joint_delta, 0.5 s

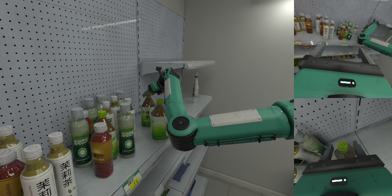R joints 75 20 69 93 143 77 -43, 440 -877 202, 42 -69 -59, -86 -52 0, 66. L joints 39 18 -15 132 -111 72 5, 502 37 269, 39 -91 -14, -91 -40 11, 110. Torso joints 870. Camera 667 63 415, -22 -95 -24, -97 23 -1

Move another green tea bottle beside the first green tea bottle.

R512495485518487521497500 L500500500500501500500500
